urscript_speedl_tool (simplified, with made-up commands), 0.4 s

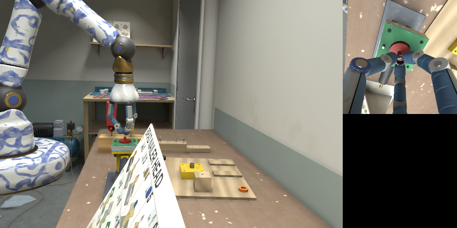R -141 216 867, 2 100 1, 100 -2 -2, 9, tips 0 -12 146, 12 7 146, -10 6 147. Base. Camera 400, 1 18 98, 100 -3 0

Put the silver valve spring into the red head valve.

speedl(in_tool([-0.002, -0.001, 0.010, 0.00, 0.00, 0.00]), a=5)
rq_move(255)
set_thumb([0.000, 0.000, 0.000])
set_index([0.000, 0.000, 0.000])
set_middle([0.000, 0.000, 0.000])
set_base([0.000, 0.000, 0.000])
